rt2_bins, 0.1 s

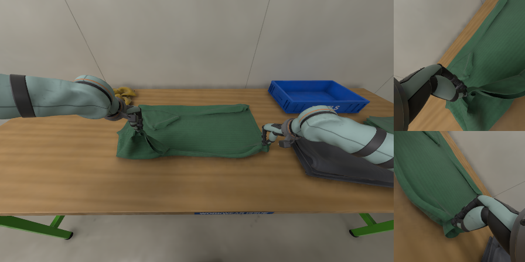R 571 -264 48, 0 0 -100, 95 31 0, 0, tips 10 36 103, 17 33 102, 3 41 106. L 579 207 119, 0 1 -100, -100 8 0, 0, tips 12 -31 105, 18 -40 105, 4 -38 105. Base. Head 0 28. Camera 233 0 441, 72 0 -70, 0 -100 0

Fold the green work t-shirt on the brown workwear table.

0 128 128 128 128 128 128 255 128 128 128 128 128 128 128 128 128 129 128 128 128 128 128 255 128 128 128 128 128 128 128 128 128 128 128 128 128 128
